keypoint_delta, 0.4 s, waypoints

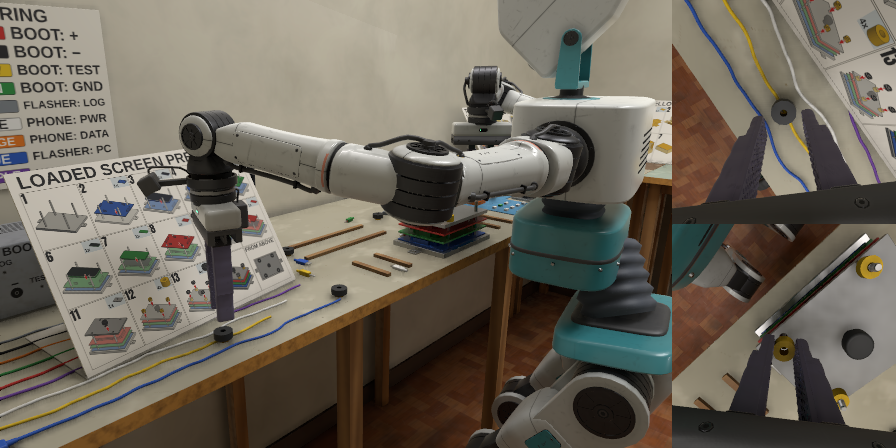R 331 272 1161, 0 100 0, -100 0 10, 21. L -176 333 693, 0 100 0, -41 0 91, 37. Base. Camera 390, 0 28 96, 100 1 0

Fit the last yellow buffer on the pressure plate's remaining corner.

R501505498495501502504501501 L500500500 B500500500
